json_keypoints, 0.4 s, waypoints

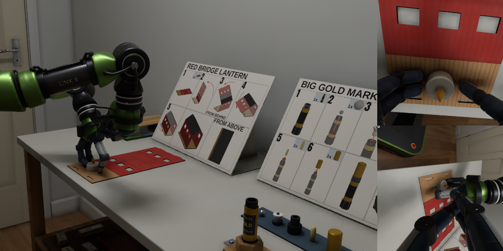R 514 -103 924, -28 66 -69, -27 64 72, 0, tips 0 24 139, 12 25 157, -12 22 156. L 478 20 805, 0 -1 -100, 40 -92 1, 50, tips 0 35 130, 12 -32 131, -12 -32 131. Base. Camera 440 -1142 1236, 25 93 -26, 97 -25 2
{"right": {"points": [547.3, -183.1, 1007.2, 516.3, -109.7, 917.0, 510.8, -97.0, 931.4], "thumb": [0.0, 24.1, 138.9], "index": [11.5, 24.6, 156.9], "middle": [-11.5, 21.5, 155.8]}, "left": {"points": [478.1, 20.3, 924.5, 492.4, -12.7, 804.7, 464.4, 51.9, 804.3], "thumb": [0.0, 35.1, 130.3], "index": [11.5, -32.5, 131.2], "middle": [-11.5, -32.4, 131.3]}, "base": [0.0, 0.0, 0.000]}

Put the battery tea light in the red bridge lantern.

{"right": {"points": [548.5, -182.0, 1007.8, 517.2, -109.1, 917.2, 511.7, -96.3, 931.6], "thumb": [0.0, 32.2, 130.9], "index": [11.5, 18.5, 154.8], "middle": [-11.5, 15.4, 154.7]}, "left": {"points": [506.9, 48.0, 958.3, 520.6, 17.7, 838.3, 494.7, 78.6, 838.3], "thumb": [0.0, 29.5, 129.7], "index": [11.5, -29.0, 130.3], "middle": [-11.5, -28.9, 130.3]}, "base": [0.0, 0.1, 0.000]}
